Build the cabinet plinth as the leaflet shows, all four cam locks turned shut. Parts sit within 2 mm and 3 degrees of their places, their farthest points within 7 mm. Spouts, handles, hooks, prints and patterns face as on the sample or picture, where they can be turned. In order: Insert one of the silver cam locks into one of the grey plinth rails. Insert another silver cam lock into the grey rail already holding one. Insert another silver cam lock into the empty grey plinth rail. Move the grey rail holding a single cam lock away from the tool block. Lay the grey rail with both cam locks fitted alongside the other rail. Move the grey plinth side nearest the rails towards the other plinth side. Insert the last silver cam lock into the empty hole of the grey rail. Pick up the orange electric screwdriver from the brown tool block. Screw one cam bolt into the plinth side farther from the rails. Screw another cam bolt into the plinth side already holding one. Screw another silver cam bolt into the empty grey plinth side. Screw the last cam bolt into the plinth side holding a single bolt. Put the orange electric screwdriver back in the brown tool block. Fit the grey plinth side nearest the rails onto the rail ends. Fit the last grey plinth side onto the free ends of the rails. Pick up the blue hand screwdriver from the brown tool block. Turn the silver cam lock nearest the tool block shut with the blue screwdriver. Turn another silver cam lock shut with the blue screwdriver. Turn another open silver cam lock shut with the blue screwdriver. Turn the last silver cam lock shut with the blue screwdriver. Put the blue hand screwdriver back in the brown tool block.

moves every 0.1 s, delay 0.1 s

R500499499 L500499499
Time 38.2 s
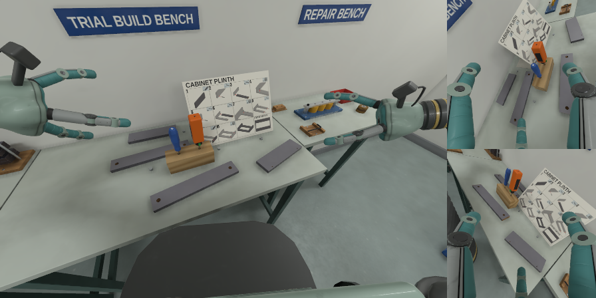C545 R575560333422548541551510585142t500418647i571541647m429541647e647547245 L432543324538554575588503452142t500582647i571459647m429459647e359549250

R498499504497502499500
R495499513492504498500
R491499528483509496500
R486499546474514493500 L499499499
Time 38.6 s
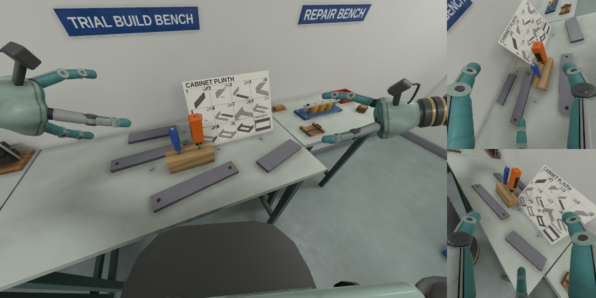C545 R574560336425552540554515583142t500418647i571541647m429541647e647549252 L432543324538554575588503452142t500582647i571459647m429459647e359549251

R485501563468520492500
R485503575465525492500
R490506580466529493500
R496509580470531495500
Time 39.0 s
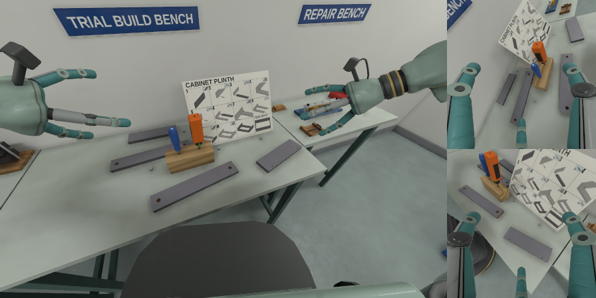C545 R571562358438571533573537558142t500418647i571541647m429541647e635554283 L432543323538554575588503453142t500582647i571459647m429459647e359549250

R504513579476533498500
R512518577482534501500
R519523576489534504500
R525527574494535507500
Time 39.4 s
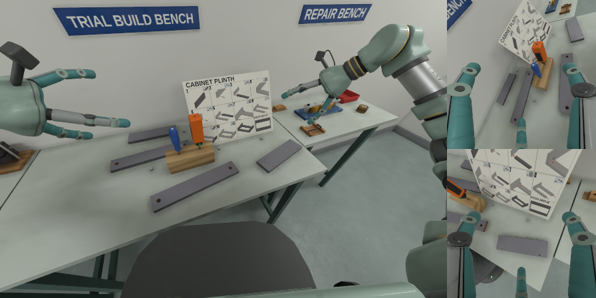C545 R573567383450579535587546519142t500418647i571541647m429541647e622551302 L432543323538554575588503453142t500582647i571459647m429459647e359549249

R528531572499535509500
R530534571503536511500
R527536570507537510500
R524539570509538509500
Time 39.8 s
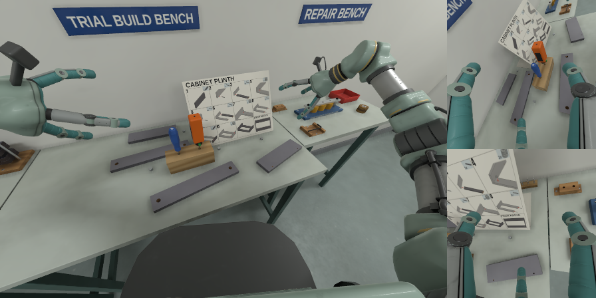C545 R580576404457575549583555489142t500418647i571541647m429541647e615554308 L432543323538554575588503452142t500582647i571459647m429459647e359549249

R514538567510538505500
R502535564509536500500
R493528554508530496500
R489520541505523493500
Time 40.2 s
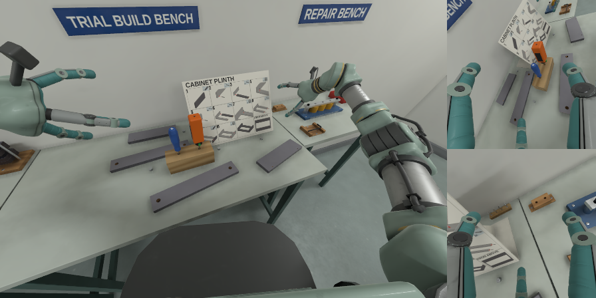C545 R584588426477569569570561463142t500418647i571541647m429541647e604561315 L432543323538554575588503453142t500582647i571459647m429459647e359549249

R491512526504515494500
hold
hold
hold
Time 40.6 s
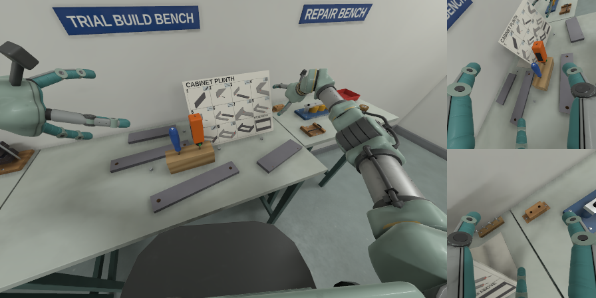C545 R582592435493567574566559453142t500418647i571541647m429541647e592562321 L432543323538554575588503452142t500582647i571459647m429459647e359549249

hold
hold
hold
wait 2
R500498497
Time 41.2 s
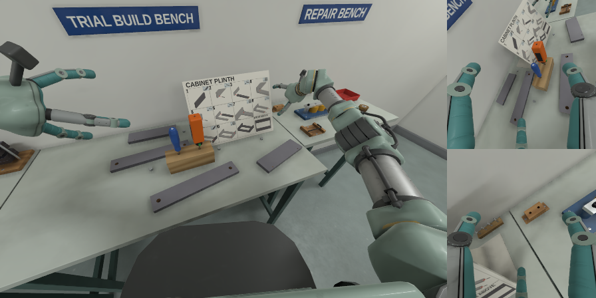C545 R582592435493567574566559454142t500418647i571541647m429541647e592562321 L432543323538554575588503452142t500582647i571459647m429459647e359549249

R500497496
hold
hold
R501498497
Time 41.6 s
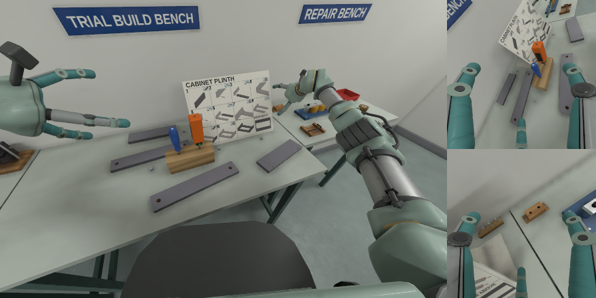C545 R582592435493566574566559454142t500418647i571541647m429541647e592562321 L432543323538554575588503452142t500582647i571459647m429459647e359549249

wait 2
R506501492499504504500t500502500i498499500m502499500
R513503484498507509500t500511500i491495500m509495500
R524507471497514517500t500512500i490494500m510494500
R533510459496519523500t500511500i491495500m509495500
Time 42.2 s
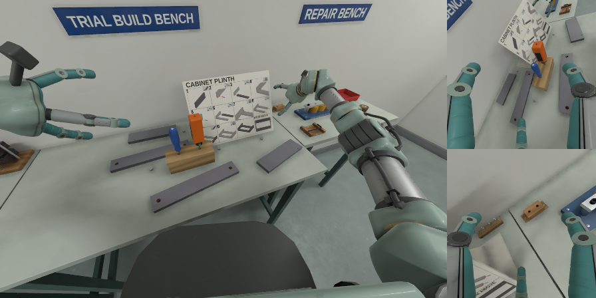C545 R584593432493567574561561450135t500424647i565538647m435538647e598564318 L432543323538554575588503452142t500582647i571459647m429459647e359549249

R541514448494525529500t500507499i491495499m509495499
R545515440492528532500t500506500i491495500m509495500
R545517436490531534500t500505500i491495500m509495500
R544518434489532533500t500506500i490494500m510494500
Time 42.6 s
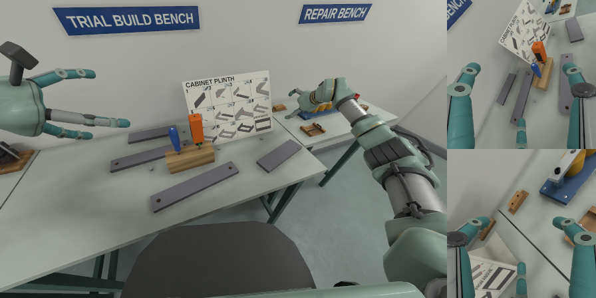C545 R595597419492569572530570436113t500434647i556532647m444532647e611570308 L432543323538554575588503452142t500582647i571459647m429459647e359549249

R541521433487534531500t500507500i490494500m510494500
R538523434485534528500t500508500i490494500m510494500
R533527438482534524500t500508500i490494500m510494500
R527529446480531519500t500508500i490494500m510494500
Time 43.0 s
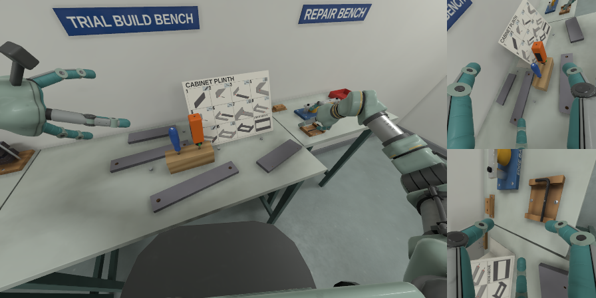C545 R610605396492576564474561425088t500443647i543525647m457525647e629574289 L432543323538554575588503452142t500582647i571459647m429459647e359549250

R520527459482525513500t500508500i490494500m510494500
R513522471485518509500t500508500i489494500m511494500
R507513483490511505500t500511500i489494500m511494500
R503507491t500512500i489494500m511494500
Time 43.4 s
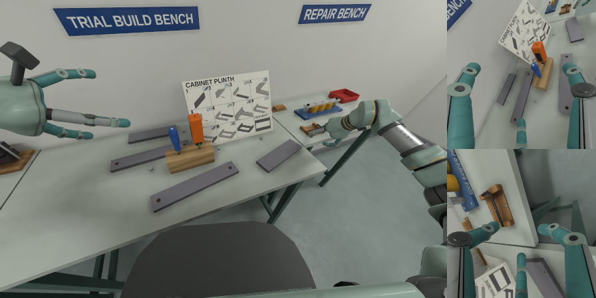C545 R616613384495585552448542426067t500451647i533519647m467519647e632574285 L432543323538554575588503452142t500582647i571459647m429459647e359549250

Rt500512500i489494500m511494500
Rt500512500i495497500m505497500
R500498499t500512500i495497500m505497500
Rt500512500
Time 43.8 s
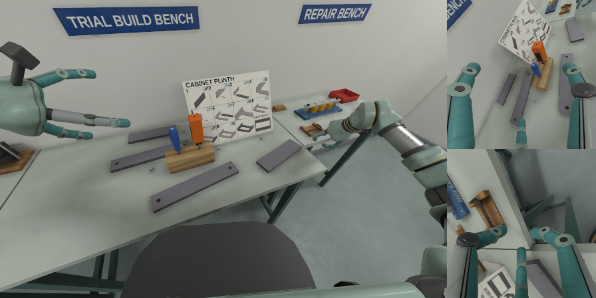C545 R617615381495588548443537426038t500468647i521512647m479512647e632574285 L432543323538554575588503452142t500582647i571459647m429459647e359549250

Rt500507497i487493495m512493495
Rt500503500i499499500m501499500
R499499500t500502500
Ri505503502
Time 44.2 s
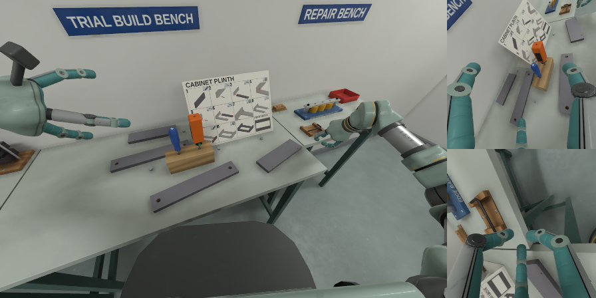C545 R617615381495588548443537426023t500476646i515509645m485509645e632574285 L432543323538554575588503452142t500582647i571459647m429459647e359549250

hold
R500498500m499501500
hold
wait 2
R500497499 L500497499
